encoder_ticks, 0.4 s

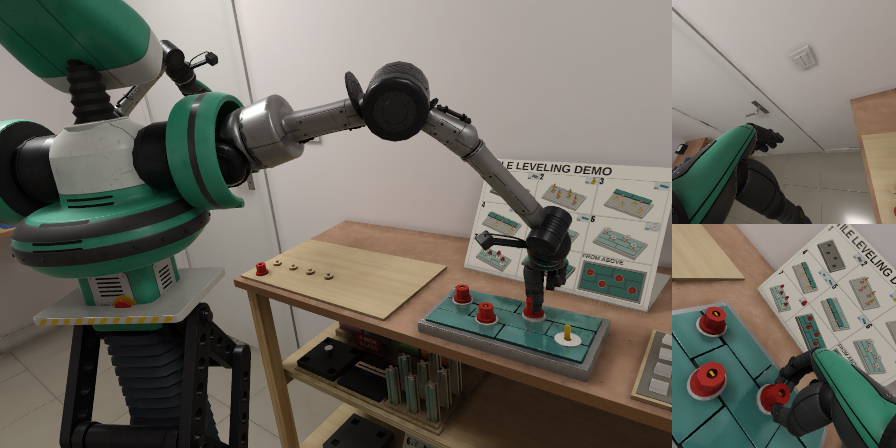R joints 21 106 -97 69 39 39 66, 149 -735 915, 0 0 -100, 99 -17 0, 19, tips 14 30 124, 24 66 125, 6 63 124, -9 40 64, -21 39 58. L joints 85 19 -49 87 47 -107 47, 548 60 1295, 0 0 -100, -100 0 0, 96, tips 15 12 123, 21 -106 124, 4 -106 125, -13 -107 122, -28 -104 102. Torso joints 374. Base. Camera -704 -555 1412, 92 21 -33, 18 -97 -13
2292,3259,944,2831,2493,2488,2797,19,14,30,124,24,66,125,6,63,124,-9,40,64,-21,39,58,3020,2261,1492,3040,2579,835,2579,96,15,12,123,21,-106,124,4,-106,125,-13,-107,122,-28,-104,102,374,0,0,2048

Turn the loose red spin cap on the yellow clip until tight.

2417,3335,900,3010,2715,2193,2764,4,18,47,119,23,56,122,5,58,122,-10,40,59,-21,39,55,3020,2261,1492,3041,2579,834,2580,96,15,12,123,21,-106,124,4,-106,125,-13,-107,122,-28,-104,102,374,0,0,2048
